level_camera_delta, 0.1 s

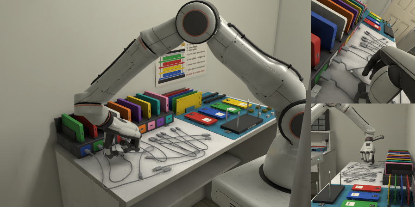R -138 553 975, -7 99 11, 79 -1 62, 9, tips 25 44 154, 25 88 157, 9 61 105, -14 57 94, -30 56 84. Base. Camera 572, -1 34 94, 100 2 0

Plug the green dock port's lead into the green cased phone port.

R500505512499516497499t500500500i500500500m500500500r500500500l500500500
